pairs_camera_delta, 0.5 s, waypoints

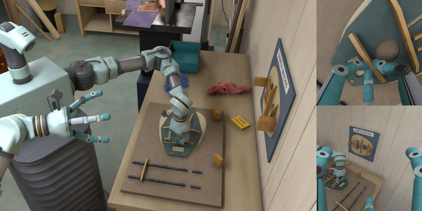R -160 33 845, 95 -14 27, 26 84 -47, 142, tips 0 -82 147, 71 41 147, -71 41 147. L 96 157 1325, 2 71 70, 18 -69 70, 4, tips 0 15 147, 7 -5 145, -5 -5 146. Base. Camera 1033, 0 -76 -65

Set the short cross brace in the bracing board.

R: position x=+0 y=+0 z=+0 | L: position x=+1 y=+5 z=+2 rotation rx=-0.5 ry=+3.3 rz=-2.4 grip=-4 thumb thumb_x=+0 thumb_y=-9 thumb_z=-4 index index_x=-7 index_y=+5 index_z=-5 middle middle_x=+8 middle_y=+7 middle_z=-6 | base forward=+0 left=+0 turn_left=+0.0
